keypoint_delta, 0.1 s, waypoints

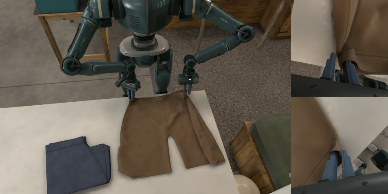R -82 1052 742, 4 95 -32, -83 21 52, 11. L 252 1053 781, 4 95 -31, -99 1 -11, 17. Base. Camera 1086, 0 82 58, 100 0 0

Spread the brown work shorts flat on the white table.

R500500500507498495493502504 L500499500495501499504501500 B500500500
